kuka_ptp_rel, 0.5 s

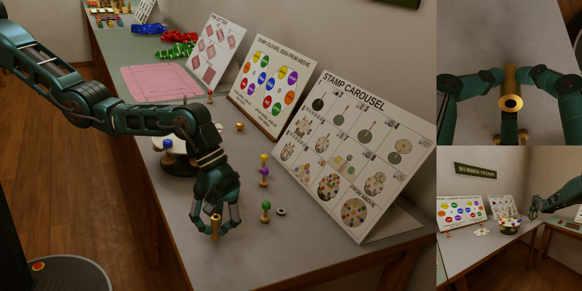R joints 26 55 46 -10 -63 -164, 638 -294 908, 0 0 -100, -76 65 0, 16, tips 0 -15 152, 14 8 152, -15 9 151. Torso joints 654. Base. Camera 617 -897 1451, 3 87 -49, 100 -2 2

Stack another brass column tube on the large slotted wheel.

PTP_REL {A1 -0.08, A2 0.45, A3 -1.18, A4 -0.16, A5 0.62, A6 0.21}
GRIP(0.9)
SET_index({index_x 0.2, index_y 0.1, index_z -0.8})
SET_base({forward -72.3, left 0.0, turn_left 0.04})
